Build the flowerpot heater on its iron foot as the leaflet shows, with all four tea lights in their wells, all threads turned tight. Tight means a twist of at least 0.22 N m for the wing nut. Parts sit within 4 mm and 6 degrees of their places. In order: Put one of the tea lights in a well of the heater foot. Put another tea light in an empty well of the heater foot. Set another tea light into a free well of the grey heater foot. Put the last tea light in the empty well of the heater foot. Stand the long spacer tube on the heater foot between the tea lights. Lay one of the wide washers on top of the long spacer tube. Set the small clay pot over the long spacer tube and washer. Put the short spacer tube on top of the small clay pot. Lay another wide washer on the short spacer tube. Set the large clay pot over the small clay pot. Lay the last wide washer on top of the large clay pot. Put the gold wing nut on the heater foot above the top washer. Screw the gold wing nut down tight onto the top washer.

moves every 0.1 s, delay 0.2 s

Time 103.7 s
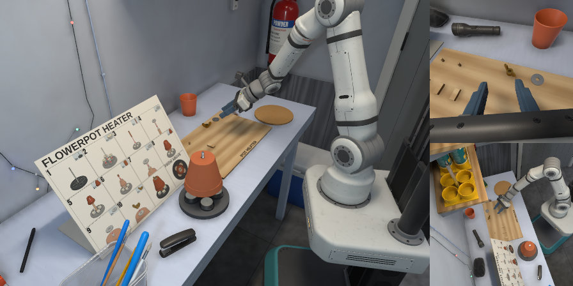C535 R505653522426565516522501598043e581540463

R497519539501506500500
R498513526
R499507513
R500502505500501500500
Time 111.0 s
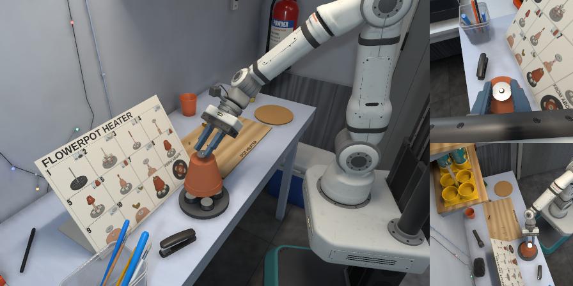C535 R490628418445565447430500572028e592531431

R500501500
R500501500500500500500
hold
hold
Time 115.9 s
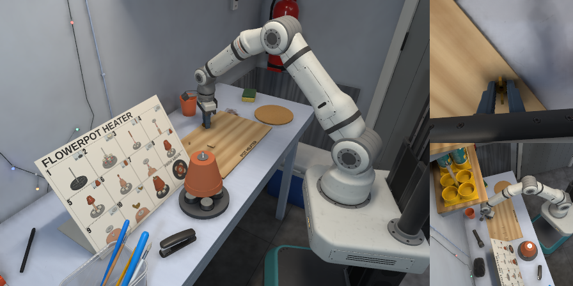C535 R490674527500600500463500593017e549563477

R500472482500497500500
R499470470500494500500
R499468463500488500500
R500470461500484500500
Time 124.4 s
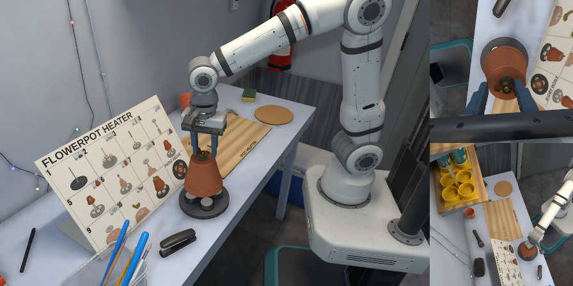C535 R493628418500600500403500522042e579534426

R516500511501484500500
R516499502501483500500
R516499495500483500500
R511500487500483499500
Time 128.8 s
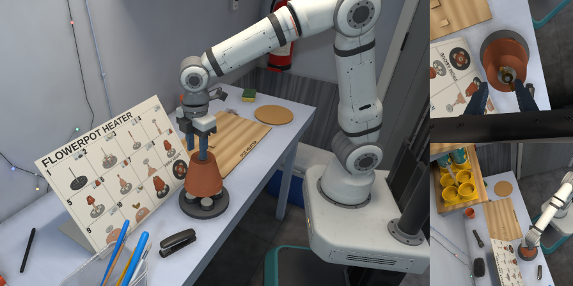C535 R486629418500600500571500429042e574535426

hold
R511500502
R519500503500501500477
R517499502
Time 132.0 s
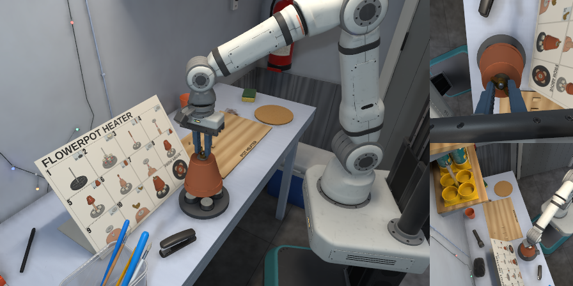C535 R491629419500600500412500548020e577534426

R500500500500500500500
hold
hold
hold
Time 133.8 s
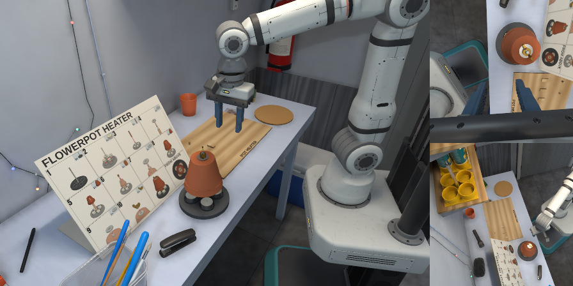C535 R510608421500600500410500544045e602531428

hold
hold
hold
hold
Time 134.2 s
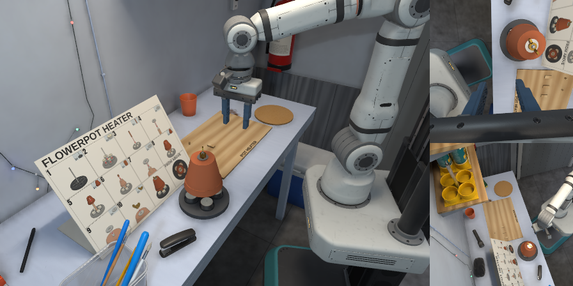C535 R514606421500600500410500544045e605531428

hold
hold
hold
hold
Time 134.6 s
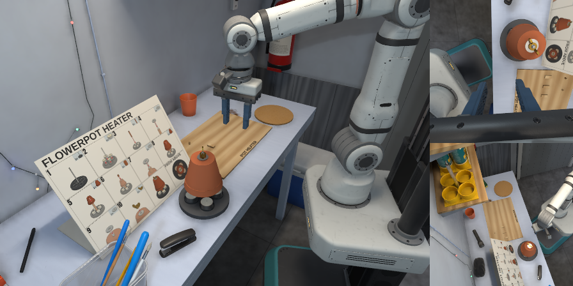C535 R514606421500600500410500544045e605531428

hold
hold
hold
hold
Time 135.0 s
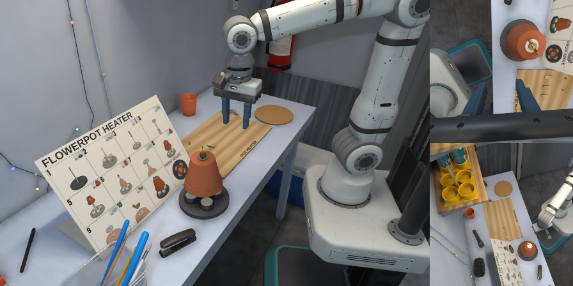C535 R514606421500600500410500544045e605531428

done
